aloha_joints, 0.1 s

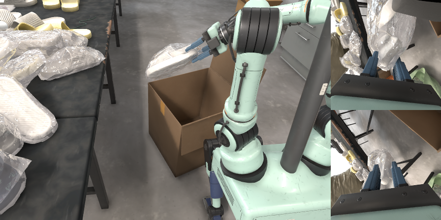R joints -71 22 -33 94 -147 -31 42, 353 209 813, 24 74 -63, -41 -51 -76, 30. L joints 22 -24 49 122 -57 84 8, 238 262 843, 22 74 -63, -40 -52 -75, 38. Torso joints 19. Camera -508 471 1232, 74 -12 -66, -12 -99 4
[0.377, -0.414, 0.859, 2.133, -0.994, 1.464, 0.138, 0.40, -1.238, 0.384, -0.567, 1.639, -2.561, -0.543, 0.729, 0.32, 0.019]

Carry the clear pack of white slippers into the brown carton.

[0.387, -0.286, 0.890, 2.124, -1.040, 1.368, 0.159, 0.31, -1.268, 0.437, -0.708, 1.642, -2.558, -0.543, 0.755, 0.23, 0.019]
